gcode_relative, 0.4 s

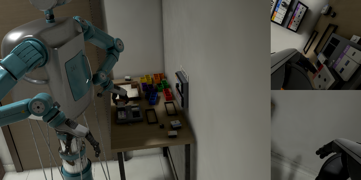R 276 -391 237, 0 0 -100, 100 0 0, 96, tips 15 -12 123, 21 106 124, 4 106 125. L 230 260 75, -8 29 -95, -97 -25 0, 25, tips 14 -19 124, 14 -73 125, 7 -45 63. Base. Camera 683 -1116 841, -23 87 -43, 97 21 -8

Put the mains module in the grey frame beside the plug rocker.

T2 G91 G1 X-2.0 Y1.1 Z-0.7 A0.2 B0.0 C1.7 S9.6
